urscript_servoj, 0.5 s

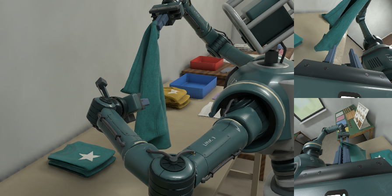R joints 104 39 -56 91 -46 72 -14, 408 -37 533, -3 91 -42, 99 -4 -16, 3. L joints 57 77 -50 115 156 -59 -43, 378 168 321, -2 -98 -21, -88 -8 46, 41. Torso joints 355. Base. Camera -92 1110 676, 40 -86 -30, -90 -43 0
servoj([1.8082, 0.6811, -0.9822, 1.5966, -0.7962, 1.2568, -0.2384]) # right
rq_move(247) # right
servoj([0.9908, 1.3381, -0.8713, 2.0094, 2.7270, -1.0362, -0.7427]) # left
rq_move(161) # left
set_torso([0.355])
set_base([0.000, 0.000, 0.0000])

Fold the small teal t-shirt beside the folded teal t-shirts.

servoj([1.8773, 0.6505, -0.9628, 1.5306, -0.8276, 1.3581, -0.3460]) # right
rq_move(252) # right
servoj([0.9299, 1.3871, -0.9420, 1.9631, 2.7781, -1.0757, -0.8827]) # left
set_base([0.000, 0.000, -0.0001])
